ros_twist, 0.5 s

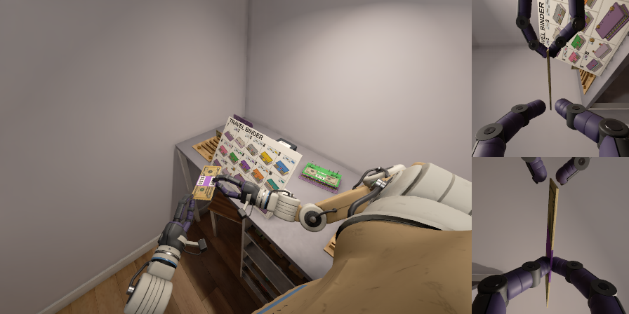R 432 -271 230, 90 44 3, -2 -2 100, 0, tips 0 -6 144, 0 5 145. L 418 -167 229, 66 -75 -2, -5 -1 -100, 9, tips 0 13 146, 0 -13 146. Base. Head -40 39. Camera 79 -58 669, 59 -50 -63, -65 -76 0

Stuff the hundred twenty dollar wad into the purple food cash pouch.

right_twist: {linear: {x: 0.000, y: 0.000, z: 0.000}, angular: {x: 0.00, y: 0.00, z: 0.00}}
right_gripper: {position: 0.000}
right_thumb: {thumb_x: 0.000, thumb_y: 0.000, thumb_z: 0.000}
right_index: {index_x: 0.000, index_y: 0.000, index_z: 0.000}
left_twist: {linear: {x: 0.009, y: -0.011, z: 0.000}, angular: {x: 0.00, y: 0.00, z: 0.00}}
left_gripper: {position: 0.000}
left_thumb: {thumb_x: 0.000, thumb_y: -0.021, thumb_z: -0.006}
left_index: {index_x: 0.000, index_y: 0.024, index_z: -0.008}
cmd_vel: {linear: {x: 0.000, y: 0.000}, angular: {z: 0.000}}
head: {pan: 0.00, tilt: 0.00}
